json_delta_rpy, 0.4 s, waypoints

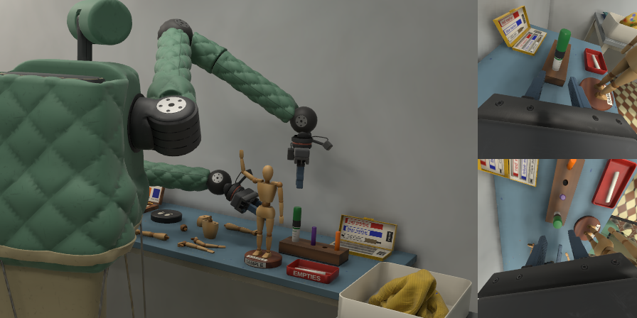R 549 -534 237, -1 0 -100, -99 -14 1, 42. L 573 -432 115, -23 -88 -41, -97 25 0, 46. Base. Camera -1553 -741 691, 97 19 -18, 20 -98 5

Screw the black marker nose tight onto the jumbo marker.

{"done": true}
